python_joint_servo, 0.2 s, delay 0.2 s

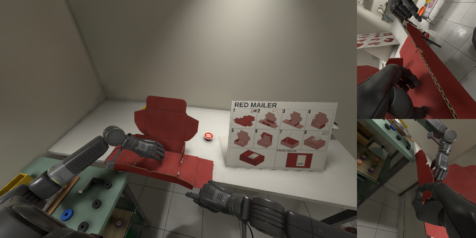R joints 58 42 -92 128 35 -35 11, 293 25 835, 21 25 -95, 8 96 27, 0, tips 32 78 95, 28 108 122, 5 40 64, -10 38 59, -22 38 54. L joints 0 55 -3 115 83 -65 -71, 386 291 839, 36 1 -93, -13 99 -3, 46, tips 15 -16 125, 21 -76 126, 4 -78 125, -12 -78 122, -28 -80 109. Torso joints 290. Base. Head 22 38. Camera 87 32 1391, 71 30 -64, 38 -93 -2
right.servo_j([1.015, 0.727, -1.609, 2.235, 0.617, -0.616, 0.195])
right.gripper.move(0.000)
right.move_thumb(0.032, 0.078, 0.095)
right.move_index(0.028, 0.108, 0.122)
right.move_middle(0.005, 0.040, 0.064)
right.move_ring(-0.010, 0.038, 0.059)
right.move_little(-0.022, 0.038, 0.054)
left.servo_j([0.006, 0.962, -0.048, 2.005, 1.443, -1.132, -1.241])
left.gripper.move(0.046)
left.move_thumb(0.015, -0.016, 0.125)
left.move_index(0.021, -0.076, 0.126)
left.move_middle(0.004, -0.078, 0.125)
left.move_ring(-0.012, -0.078, 0.122)
left.move_little(-0.028, -0.080, 0.109)
torso.move(0.290)
base.move(0.000, 0.000, 0.000)
head.move(0.386, 0.661)

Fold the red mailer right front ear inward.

right.servo_j([1.055, 0.731, -1.643, 2.225, 0.647, -0.587, 0.194])
right.move_thumb(0.033, 0.078, 0.094)
right.move_index(0.029, 0.110, 0.121)
right.move_ring(-0.010, 0.038, 0.058)
right.move_little(-0.022, 0.037, 0.055)
left.servo_j([-0.002, 0.941, -0.063, 1.974, 1.449, -1.121, -1.271])
left.gripper.move(0.031)
left.move_thumb(0.024, -0.028, 0.124)
left.move_index(0.021, -0.077, 0.126)
